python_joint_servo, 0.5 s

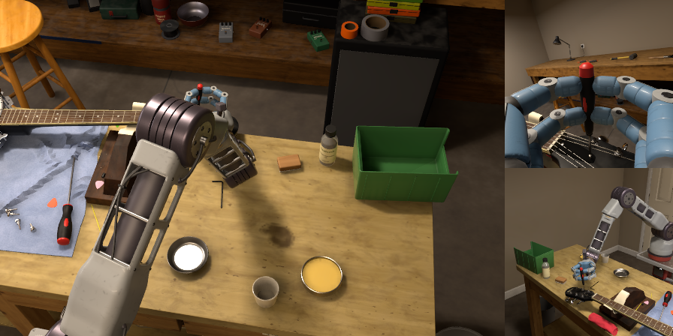R joints 15 51 105 -52 -80 119, 981 8 177, 80 59 9, 60 -78 -17, 9, tips 19 -13 130, 18 12 130, -18 9 131, -18 -11 131. Torso joints 466. Base. Camera 4 -371 1194, 60 15 -79, 21 -98 -2
arm.servo_j([0.262, 0.890, 1.830, -0.913, -1.401, 2.071])
arm.gripper.move(0.009)
arm.move_thumb(0.019, -0.013, 0.130)
arm.move_index(0.018, 0.012, 0.130)
arm.move_middle(-0.018, 0.009, 0.131)
arm.move_ring(-0.018, -0.011, 0.131)
torso.move(0.466)
base.move(0.000, 0.000, 0.000)

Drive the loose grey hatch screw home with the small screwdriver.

arm.servo_j([0.004, 0.762, 2.056, -0.037, -1.224, 1.780])
arm.gripper.move(0.000)
arm.move_thumb(0.018, 0.003, 0.119)
arm.move_index(0.017, -0.015, 0.106)
arm.move_middle(-0.018, -0.013, 0.116)
arm.move_ring(-0.018, 0.015, 0.110)
